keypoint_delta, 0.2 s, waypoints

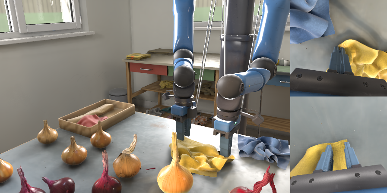R 127 430 849, 0 100 0, 65 0 76, 30. L 248 438 731, 0 100 0, -64 0 -77, 2. Base. Camera 452, -1 31 95, 100 3 0

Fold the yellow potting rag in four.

R499510499499500500500500500 L500500500497501497503501504 B500500500
